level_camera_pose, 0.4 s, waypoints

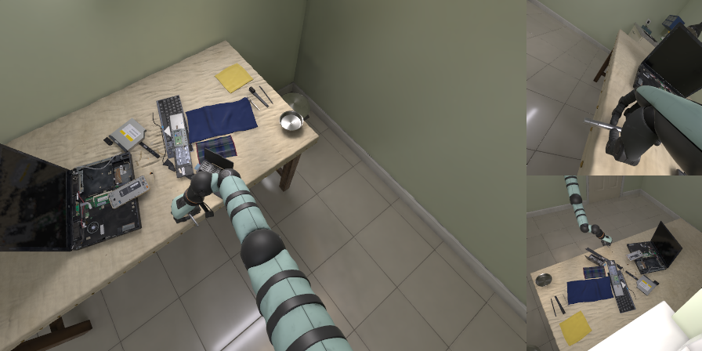R -279 800 159, 0 100 0, -93 0 -37, 0, tips 16 35 108, 21 53 110, 5 45 64, -12 42 58, -28 40 52. Base. Camera 1576, 0 93 38, 100 0 0
R430700290500600500407500463000t500500500i500500500m500500500r500500500l500500500 B500500500

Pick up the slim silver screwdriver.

R430702290500600500406500465001t501505498i500495497r500499501l500499501
